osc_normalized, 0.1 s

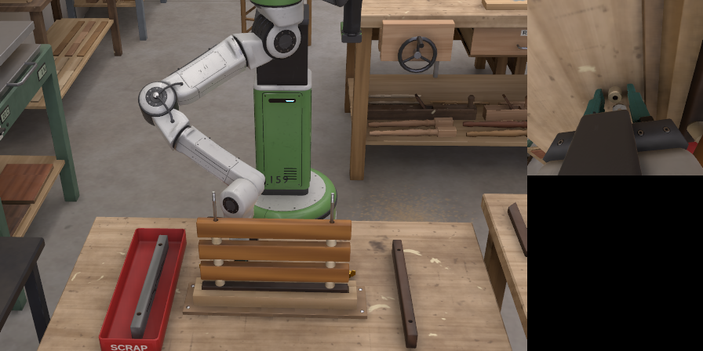R 725 -82 756, 0 0 -100, 100 0 0, 43. Base. Camera 2206 86 1967, -85 -6 -53, -6 100 -2

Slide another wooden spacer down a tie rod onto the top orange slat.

[0.000, 0.000, 0.000, 0.000, 0.000, 0.000, 0.93, 0.000, 0.000, 0.000]
